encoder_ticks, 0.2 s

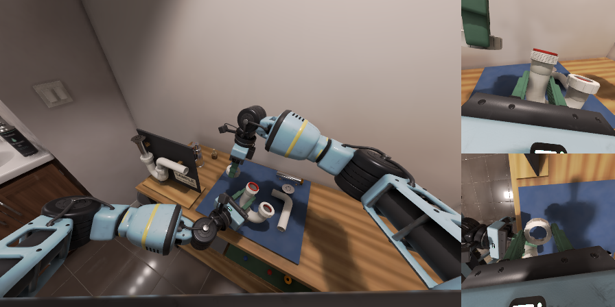R joints 86 15 -73 74 -94 90 -15, 511 -19 1034, -7 25 -96, 95 -28 -15, 52. L joints 71 25 -107 108 -38 -48 -86, 444 -70 964, 71 -69 -15, -71 -69 -18, 35. Torso joints 512. Base. Camera 106 -1 1447, 77 -1 -64, -1 -100 0
3031,2214,1220,2892,977,3070,1876,52,2858,2328,835,3277,1621,1507,1070,35,512,0,0,2048

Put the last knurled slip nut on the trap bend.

3034,2277,1256,2917,1027,3087,1653,42,2871,2323,848,3240,1638,1516,1074,25,511,0,0,2048
